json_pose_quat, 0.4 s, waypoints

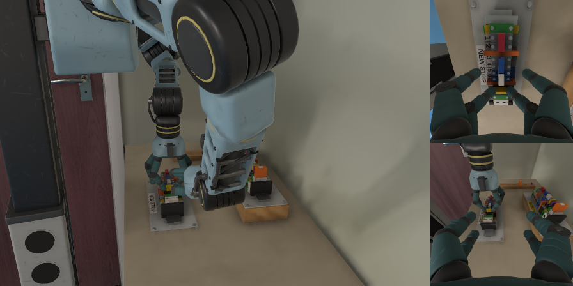R 225 -148 156, 14 90 -41, 99 -15 0, 81, tips 19 -49 131, 19 49 131, -19 49 131, -19 -49 131. L 200 15 67, 0 0 -100, 99 -15 0, 66, tips 18 41 131, 19 -41 131, -19 -17 132, -19 16 133. Base. Camera -5 -832 542, 34 86 -39, 94 -35 3
{"right": {"position": [0.225, -0.148, 0.156], "rotation": [0.355, -0.635, -0.548, -0.413], "gripper": 0.081, "thumb": [0.019, -0.049, 0.131], "index": [0.019, 0.049, 0.131], "middle": [-0.019, 0.049, 0.131], "ring": [-0.019, -0.049, 0.131]}, "left": {"position": [0.200, 0.015, 0.067], "rotation": [0.000, 0.757, 0.654, 0.001], "gripper": 0.066, "thumb": [0.018, 0.041, 0.131], "index": [0.019, -0.041, 0.131], "middle": [-0.019, -0.017, 0.132], "ring": [-0.019, 0.016, 0.133]}, "base": [0.000, 0.000, 0.000]}

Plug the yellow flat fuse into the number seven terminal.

{"right": {"thumb": [0.019, -0.048, 0.131]}, "left": {"position": [0.202, 0.016, 0.080], "gripper": 0.070, "thumb": [0.018, 0.042, 0.131], "middle": [-0.019, -0.021, 0.132], "ring": [-0.019, 0.020, 0.133]}}
